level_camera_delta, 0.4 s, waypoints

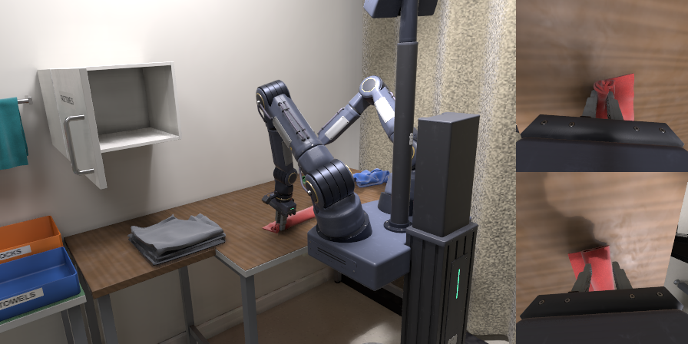R 229 597 1577, 4 100 -5, 57 -7 -82, 38. L 51 640 1418, -11 98 17, -56 -20 80, 17. Base. Camera 665, -2 28 96, 100 6 0

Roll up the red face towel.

R512499482515500510500 L500502500500500500497 B500500500
